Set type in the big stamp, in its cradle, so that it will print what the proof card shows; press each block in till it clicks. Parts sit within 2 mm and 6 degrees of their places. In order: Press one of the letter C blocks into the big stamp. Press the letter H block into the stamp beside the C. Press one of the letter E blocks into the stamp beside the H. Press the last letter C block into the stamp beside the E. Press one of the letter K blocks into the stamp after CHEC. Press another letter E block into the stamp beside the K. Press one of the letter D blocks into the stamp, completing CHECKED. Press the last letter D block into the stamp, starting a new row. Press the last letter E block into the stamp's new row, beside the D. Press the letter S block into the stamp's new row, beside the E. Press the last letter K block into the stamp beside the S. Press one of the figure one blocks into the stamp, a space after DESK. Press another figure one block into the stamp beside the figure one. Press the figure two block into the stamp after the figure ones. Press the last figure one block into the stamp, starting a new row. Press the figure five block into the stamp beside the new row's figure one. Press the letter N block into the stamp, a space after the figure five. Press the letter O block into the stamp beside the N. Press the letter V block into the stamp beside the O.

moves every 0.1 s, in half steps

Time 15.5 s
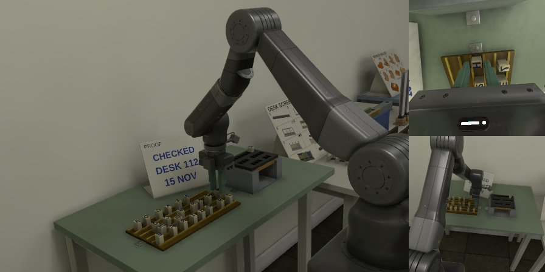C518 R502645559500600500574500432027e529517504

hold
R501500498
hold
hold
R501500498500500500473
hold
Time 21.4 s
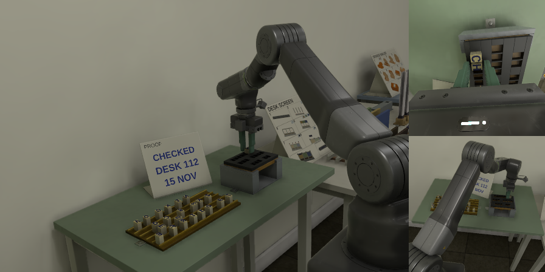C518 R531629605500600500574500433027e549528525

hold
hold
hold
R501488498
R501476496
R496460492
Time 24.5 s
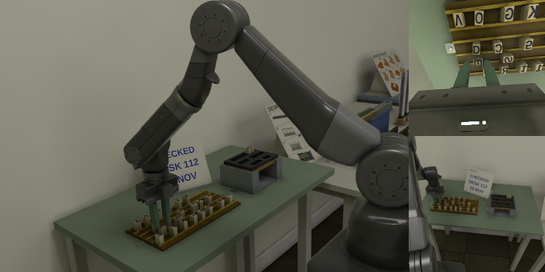C518 R463641504500600500568500573027e510511469

hold
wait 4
R503498503
hold
hold
hold
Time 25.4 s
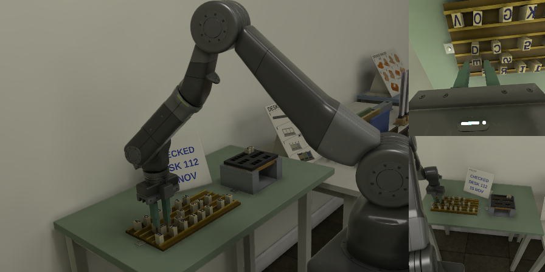C518 R463641505500600500568500573027e510511469

R503510500
R506522499
R506522499
R503514500
hold
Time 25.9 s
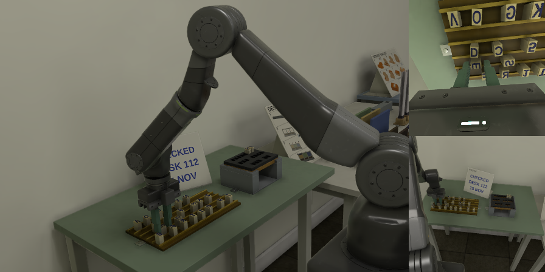C518 R464646505500600500568500573027e508514470

hold
hold
R502498501500500500473
hold
hold
hold
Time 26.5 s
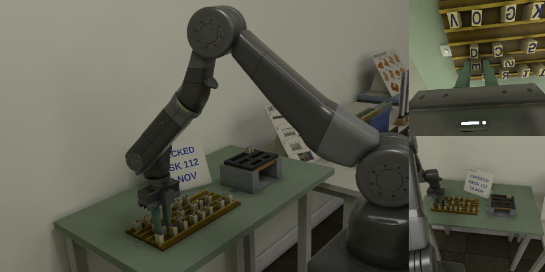C518 R464646505501600500568500573019e508514470

hold
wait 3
R501490498
R503476500
R504454501
R508438506500502503500
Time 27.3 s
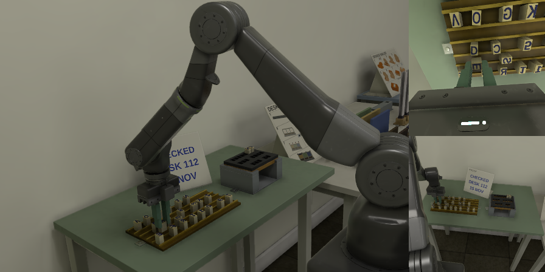C518 R464643505501600500568500573019e510511469

R519426524500508500500
R533422548500516500500
R549428572500528500500
R561438590500540500500
R569450599500546500500
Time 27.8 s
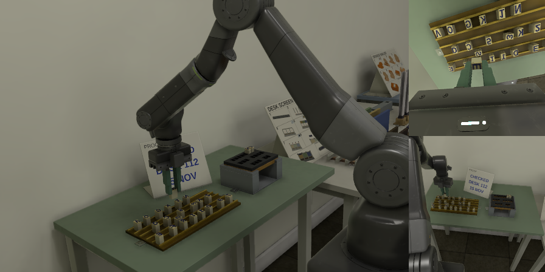C518 R473622520500600500581500558019e523501474

R570460603500548500500
R572468604500550500500
R572474604501550498500
R573478606501550498500
R573484606501550498500
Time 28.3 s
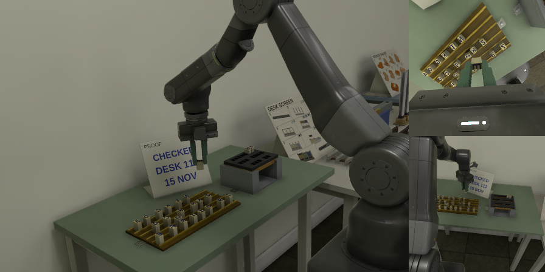C518 R492614548500600500599500516019e534500487

R572488607500550500500
R571492606500548500500
R572494607500548500500
R573498606503550500500
R572502604503550500500
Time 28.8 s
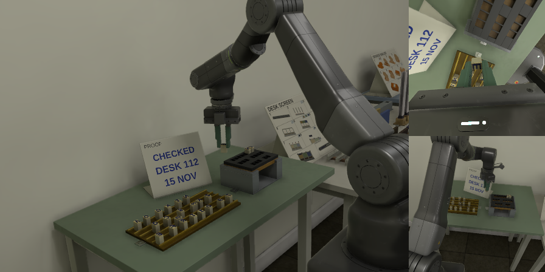C518 R511613577500600499596500470019e542507503

R569508602501548498500
R562514594500546500500
R555520580500542500500
R541526557503530500500
R525532536503520500500
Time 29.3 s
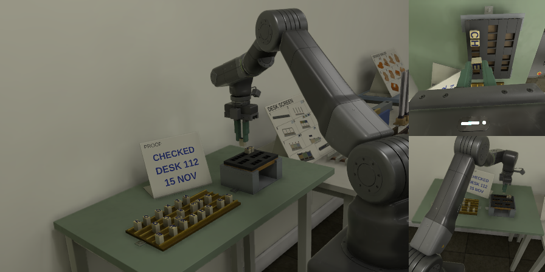C518 R527617600500600499577500436019e548519519

R510528516
R503522503
R500510497
hold
hold
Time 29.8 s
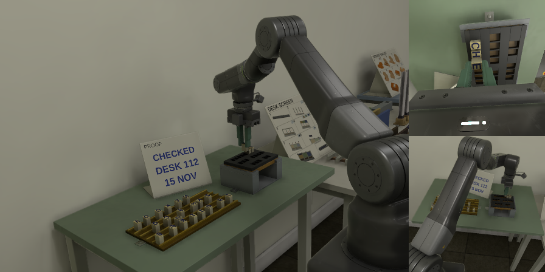C518 R528623602500600500574500433019e548523521

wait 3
R499498494
hold
R498498496
hold
hold
R500506497
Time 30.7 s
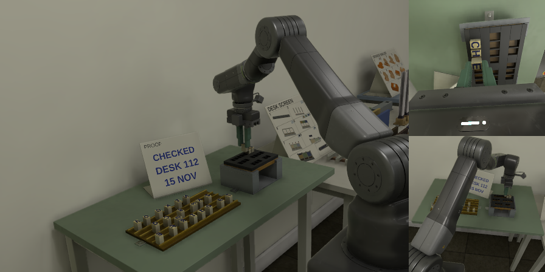C518 R528623602500600500575500433019e548523521

R500514497500502500500
R500516497
R501510498
R503508497
R501508496
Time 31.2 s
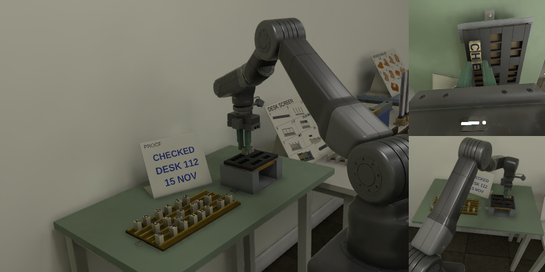C518 R528627602500600500574500433019e547524522

R500514497
R500514497
R500514497
R500516497
R500518497
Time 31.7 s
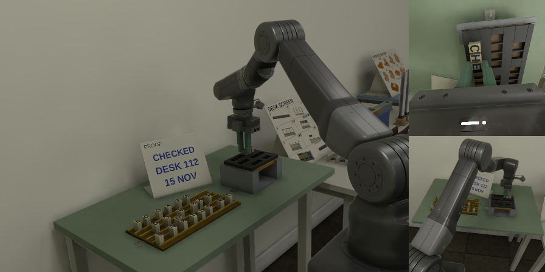C518 R528628602500600500574500433019e547526523

hold
hold
R500510497500500500510
R500502497500500500508
R500500497
hold
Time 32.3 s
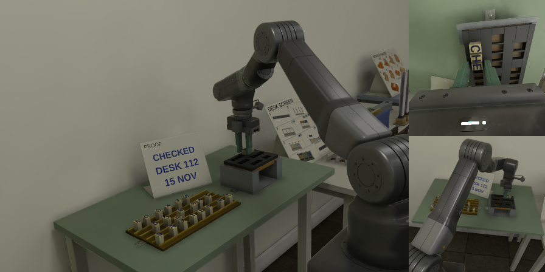C518 R528629602500600500574500433027e547526523

hold
hold
hold
hold
R500488497
R500476497
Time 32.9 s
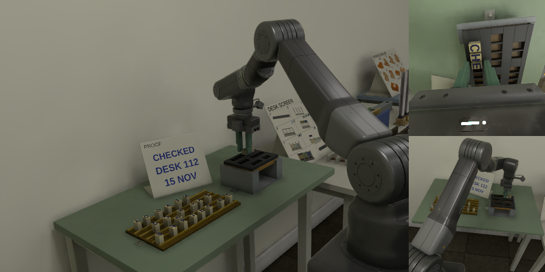C518 R528628602500600500574500433027e547525522

R496464492
R490456481
R474458460
R455468439500498500500
R439480417
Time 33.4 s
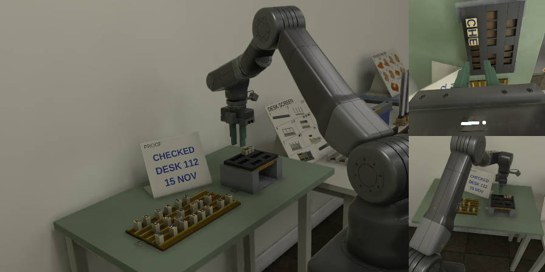C518 R521618592500600500574500433027e546517515

R432490404
R427498397
R425504396500498500500
R424510395
R425514396
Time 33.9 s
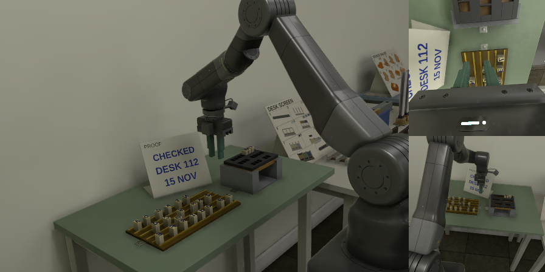C518 R501619565500600501575500434027e537507500

R425518396
R427520397499498502500
R426522399
R427526400
R428532399500498500500
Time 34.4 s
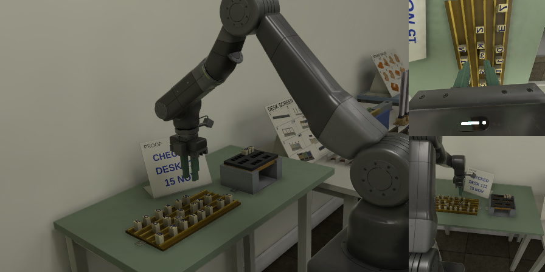C518 R481626538500600500576500435027e526505486

R429534401
R435538409
R443542418499498502500
R458544438
R472540458
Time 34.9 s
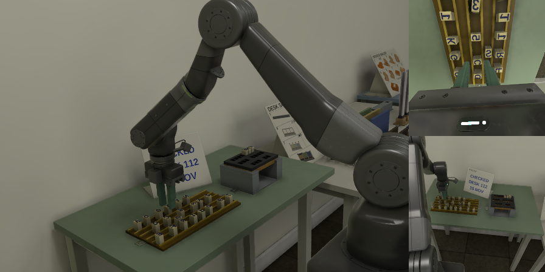C518 R466637518500600500577500436027e514510476

R488532480
R495522493
R501512498
hold
R503498500
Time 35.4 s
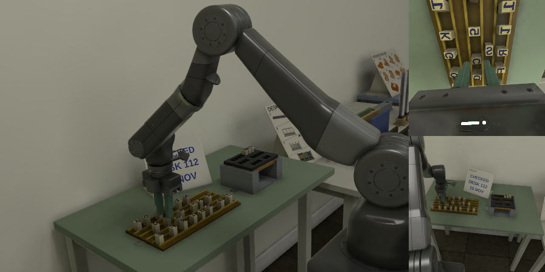C518 R464641516500600500577500436027e511513475

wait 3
R503498503
hold
hold
R503500500
hold
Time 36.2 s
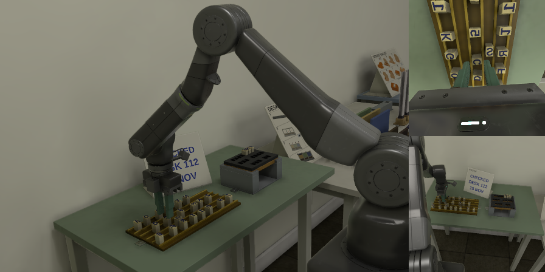C518 R464641516500600500577500436027e511513476

hold
R501510498500498500500
R501520498500496500500
R503520500
R503514500
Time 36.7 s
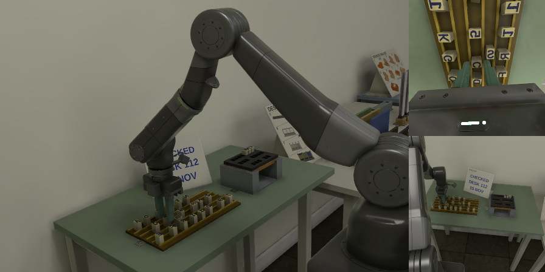C518 R465645516500600500578500437027e510515476

hold
hold
hold
R501498498500500500473
hold
hold
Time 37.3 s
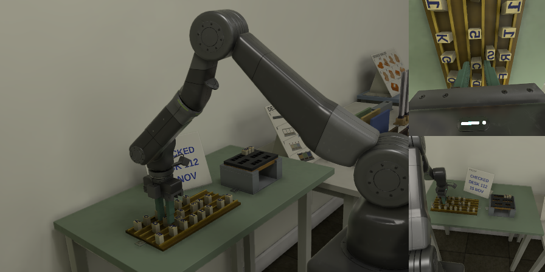C518 R465646516500600500578500437019e509516477

hold
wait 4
R503488500
R503476500
R503456503
R506440508
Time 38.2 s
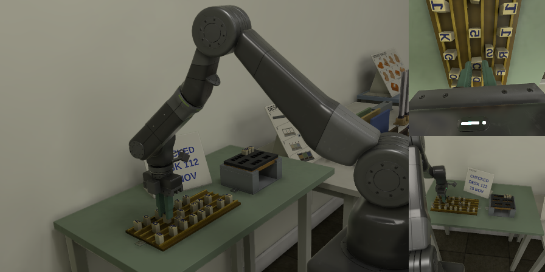C518 R465641517500600500578500437019e511513476

R519424524
R535418542
R551424566
R563434584500502500500
R571448596
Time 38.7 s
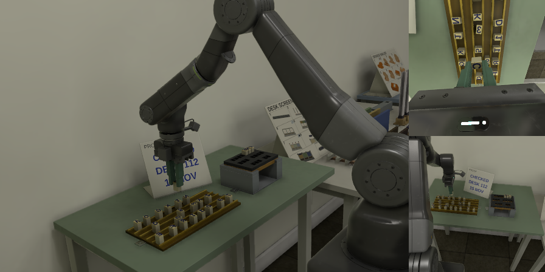C518 R475622530500600500578500437019e524503479

R573458600501502498500
R576468600501502498500
R576474600
R577480601500502500500
R577486604
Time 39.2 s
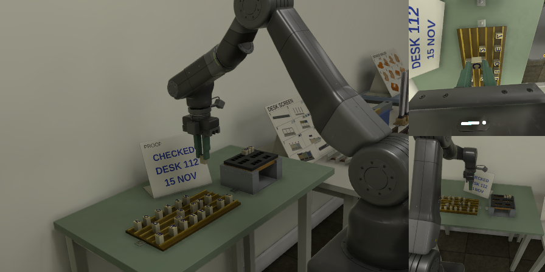C518 R494613557500600500577500436019e535503492

R577492604500502500500
R576494603501504498500
R577500601
R576506600
R569514592502502501500
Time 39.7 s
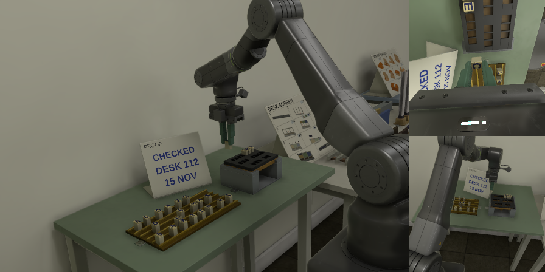C518 R515613585500600500575499434019e543511508

R558520577
R542528556
R526532535
R513530513
R504522501
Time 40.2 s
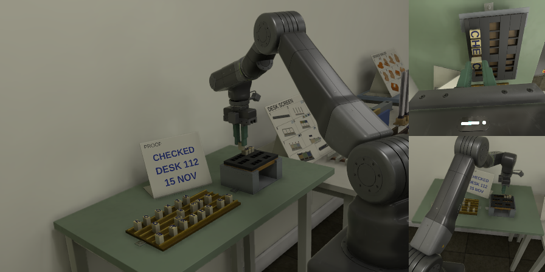C518 R525621599500600500575500433019e547520519

R500512497
hold
R500498497
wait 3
R498498496
hold
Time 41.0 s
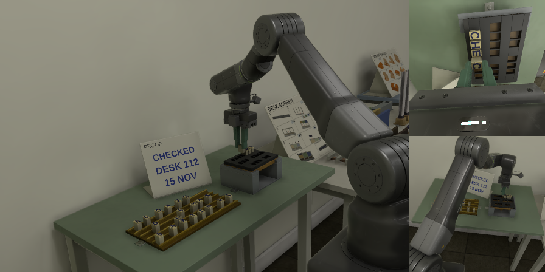C518 R525623599500600500575500433019e546521519

R498496496
hold
hold
hold
R501508496500502500500
R502516494
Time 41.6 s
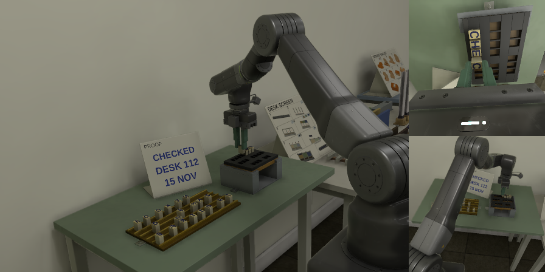C518 R525624598500600500574500433019e546521519

R503516497
R501510498
R500508497
R500508497
R500514497
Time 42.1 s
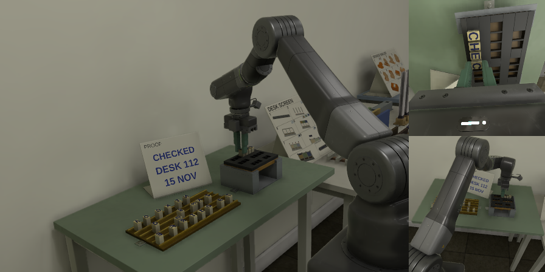C518 R525627598500600500574500433019e546522520

R500516497
R500516497
R500516497
R500518497
hold
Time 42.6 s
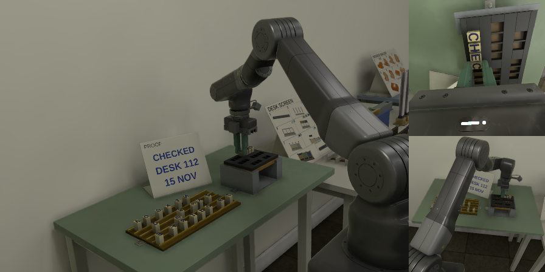C518 R525628598500600500574500433019e545524521

hold
R500510497500500500510
R500502497500500500508
R500500497
hold
hold
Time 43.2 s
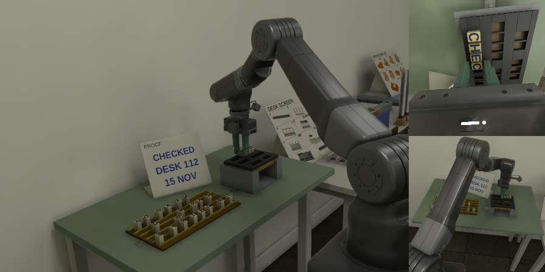C518 R525629598500600500574500433027e545524521

hold
hold
hold
R500488497
R501478496
R496464492
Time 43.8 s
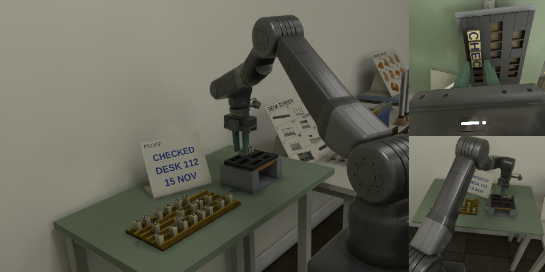C518 R525626598500600500574500433027e546522520

R489456485
R472458468
R454468449
R434480429
R423492417
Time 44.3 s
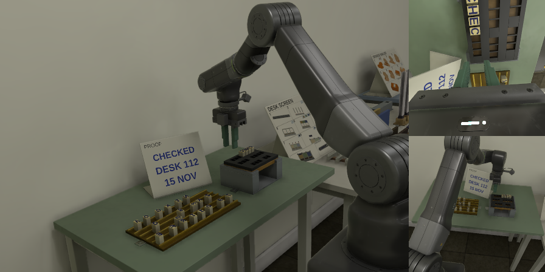C518 R515618588500600500574500433027e543514511

R418502411
R417508409500502500500
R415516408
R414520410
R417524410
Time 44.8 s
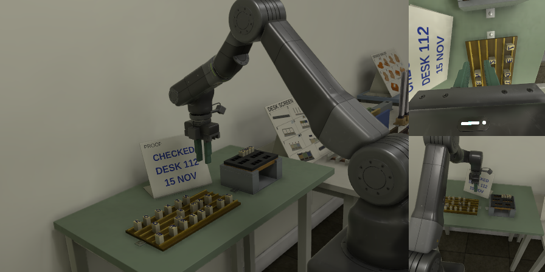C518 R490622563500600500573500432027e531510498

R418528411
R418532414
R420538415499502502500
R428542421
R437544429
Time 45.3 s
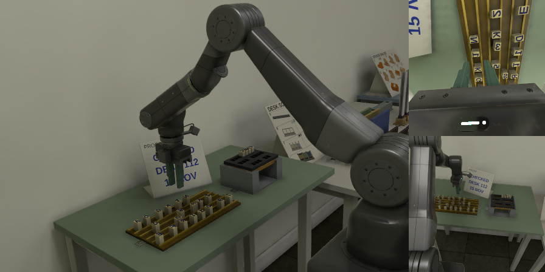C518 R471631542500600500573500431027e518513488

R453544447
R469544466
R484536484
R497524495
R501510498
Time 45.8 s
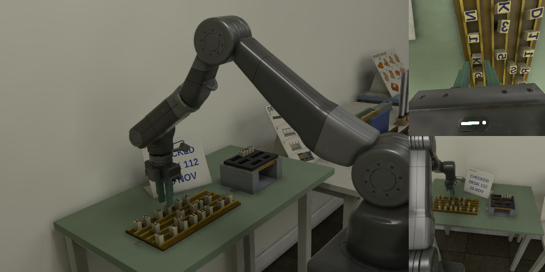C518 R463641534500600500573500431027e511519485

hold
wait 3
R504498501
hold
R503500503
hold
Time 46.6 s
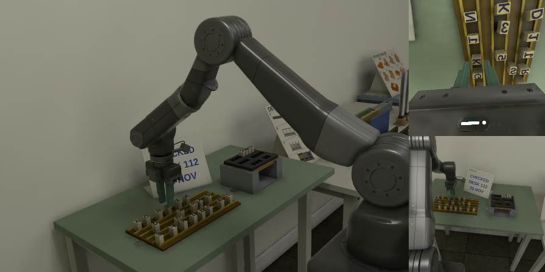C518 R463641535500600500573500432027e511520486

hold
hold
R501508498500502500500
R501520498500504500500
R501520498
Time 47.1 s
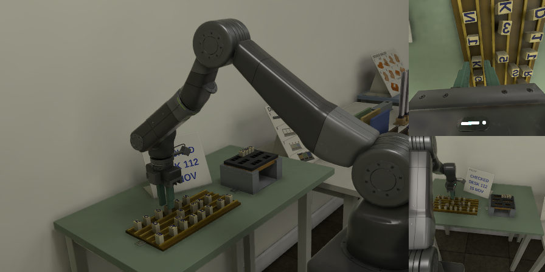C518 R463645535500600500572500430027e510521486

R501512498
R501504498
hold
hold
R503500500500500500473
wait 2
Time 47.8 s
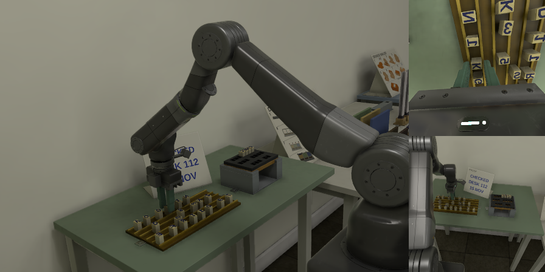C518 R464646535500600500572500430020e510522487

R501498498
hold
hold
R501488498
R503476500
R504458501
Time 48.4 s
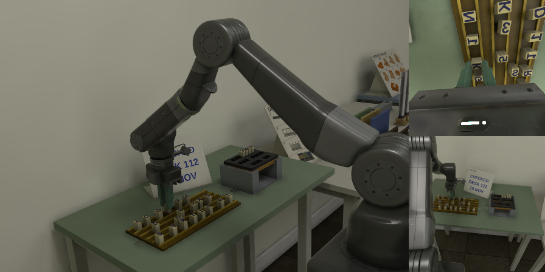C518 R464644534500600500572500430019e510521486

R508440506
R522428521
R539422538
R558426559
R572434573
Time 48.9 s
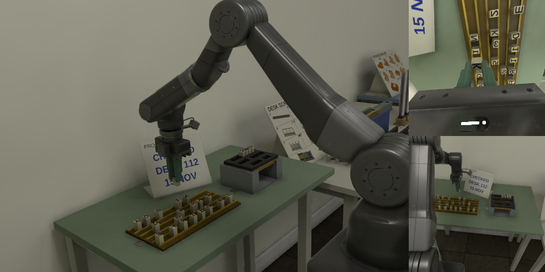C518 R473624544500600500572500430019e520511487

R581444581500498500500
R584454583
R584462586501498498500
R586468587501498498500
R587476589
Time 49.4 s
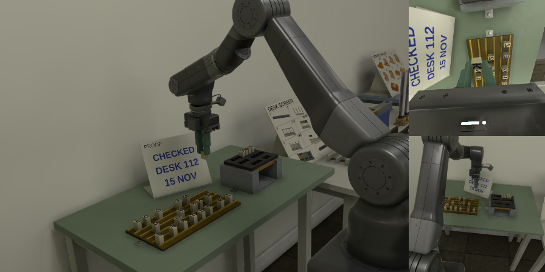C518 R495613567500600500573500432019e533507497

R587482589500498500500
R587490589
R587498586
R579512577501498498500
R565522565
